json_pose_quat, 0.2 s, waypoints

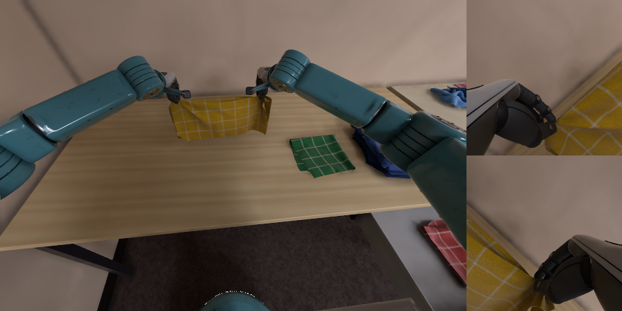R 706 -158 1007, 34 0 -94, 94 0 34, 0, tips 14 43 122, 20 57 126, 5 55 125. L 706 133 1008, 34 0 -94, -94 0 -34, 0, tips 18 -44 122, 24 -57 125, 5 -50 123. Base. Head -6 49. Camera 158 -8 1329, 66 -7 -75, -10 -99 0
{"right": {"position": [0.706, -0.158, 1.007], "rotation": [0.122, 0.696, 0.697, 0.121], "gripper": 0.000, "thumb": [0.014, 0.043, 0.122], "index": [0.020, 0.057, 0.126], "middle": [0.005, 0.055, 0.125]}, "left": {"position": [0.706, 0.133, 1.008], "rotation": [0.122, -0.696, 0.696, -0.123], "gripper": 0.000, "thumb": [0.018, -0.044, 0.122], "index": [0.024, -0.057, 0.125], "middle": [0.005, -0.050, 0.123]}, "base": [0.000, 0.000, 0.000], "head": [-0.100, 0.849]}

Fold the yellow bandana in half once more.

{"right": {"thumb": [0.018, 0.064, 0.113], "index": [0.020, 0.039, 0.117], "middle": [0.004, 0.049, 0.122]}, "left": {"position": [0.706, 0.133, 1.007], "rotation": [0.121, -0.697, 0.697, -0.121], "thumb": [0.018, -0.063, 0.112], "index": [0.020, -0.040, 0.118], "middle": [0.004, -0.048, 0.121]}}
